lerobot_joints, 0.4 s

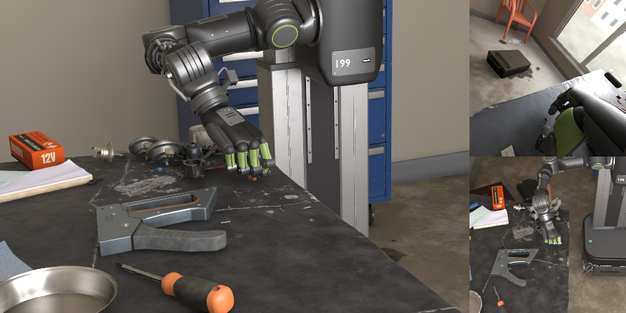R joints 150 99 34 95 -78 -63 -26, 466 -365 7, -4 7 -100, 92 40 -1, 13, tips 18 30 97, 21 71 98, 7 50 71, -12 46 64, -26 44 58. Torso joints 574. Camera 1653 -757 429, -91 28 -30, 31 95 -5
{"j1.pos": 149.8, "j2.pos": 99.1, "j3.pos": 34.2, "j4.pos": 94.7, "j5.pos": -78.1, "j6.pos": -62.6, "j7.pos": -26.4, "grip.pos": 16, "thumb_x.pos": 18.2, "thumb_y.pos": 30.5, "thumb_z.pos": 97.2, "index_x.pos": 20.6, "index_y.pos": 70.6, "index_z.pos": 97.5, "middle_x.pos": 6.8, "middle_y.pos": 49.7, "middle_z.pos": 70.6, "ring_x.pos": -12.0, "ring_y.pos": 46.1, "ring_z.pos": 63.5, "little_x.pos": -26.0, "little_y.pos": 43.9, "little_z.pos": 57.6, "t1.pos": 573.8}

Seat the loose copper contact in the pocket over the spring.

{"j1.pos": 149.4, "j2.pos": 100.2, "j3.pos": 34.7, "j4.pos": 95.6, "j5.pos": -79.6, "j6.pos": -62.0, "j7.pos": -24.4, "grip.pos": 16, "thumb_x.pos": 18.2, "thumb_y.pos": 30.5, "thumb_z.pos": 97.3, "index_x.pos": 20.6, "index_y.pos": 70.7, "index_z.pos": 97.5, "middle_x.pos": 6.8, "middle_y.pos": 49.7, "middle_z.pos": 70.7, "ring_x.pos": -12.0, "ring_y.pos": 46.1, "ring_z.pos": 63.0, "little_x.pos": -25.9, "little_y.pos": 43.9, "little_z.pos": 57.7, "t1.pos": 573.7}
